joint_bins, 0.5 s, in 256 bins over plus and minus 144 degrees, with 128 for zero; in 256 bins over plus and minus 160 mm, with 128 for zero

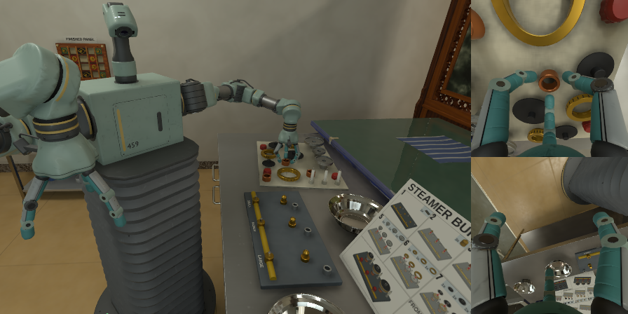R joints 106 56 -74 122 -120 141 107, 367 -263 317, 0 0 -100, 0 100 0, 142, tips 0 -82 147, 71 41 147, -71 41 147. L joints 107 116 -116 101 -130 98 -154, 175 647 40, 0 0 -100, -37 -93 0, 47, tips 0 32 146, 28 -16 146, -27 -15 146. Torso joints 353. Base. Camera 853 -349 641, -64 62 -45, 69 72 2

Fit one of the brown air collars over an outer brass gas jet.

128 128 128 128 128 128 128 255 128 128 128 128 128 128 128 128 128 128 128 128 128 128 129 128 78 128 126 128 126 130 128 131 130 128 126 128 128 128
